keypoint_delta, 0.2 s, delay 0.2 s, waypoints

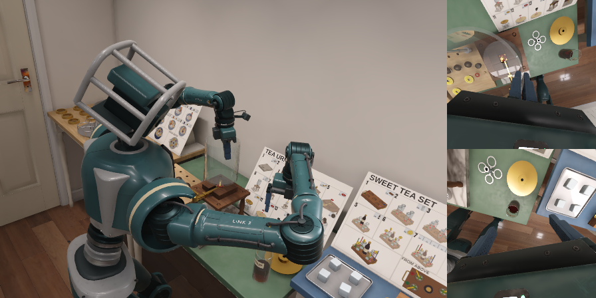R 242 622 819, 0 100 1, 96 0 -29, 110. L 56 562 1056, 14 99 1, 23 -2 -97, 5. Base. Camera 907, 3 45 89, 100 -7 0

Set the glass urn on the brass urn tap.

R500499499500500501500501501 L502507506498500508500499499 B500500500
